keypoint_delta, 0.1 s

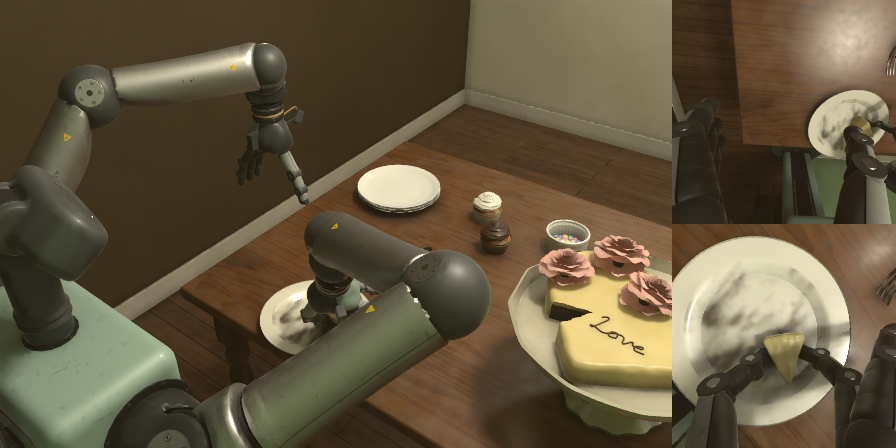R -38 859 953, -4 91 42, 96 -8 26, 23, tips 0 -21 145, 23 98 133, 0 20 147, -23 99 133. L -148 696 1165, 0 100 0, 77 0 -64, 126, tips 0 76 145, 23 -74 147, 0 -74 147, -23 -74 147. Camera 891, -2 56 83, 100 4 0

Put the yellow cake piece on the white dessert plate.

R500500500505500501496501499t500501500i500502498m500499500r500499500 L500500500500501500500501500
